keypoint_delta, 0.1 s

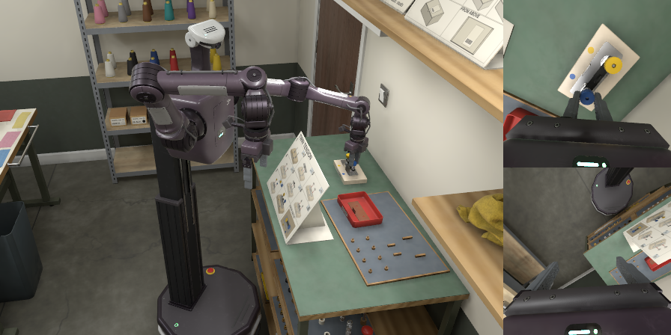R 6 742 1104, 0 100 0, 36 0 93, 110. L 461 1149 1793, 0 100 0, 78 0 62, 26. Base. Camera 1238, -1 55 84, 100 1 0

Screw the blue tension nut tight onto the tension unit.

R500500500 L500500501504500478497500522 B500500500
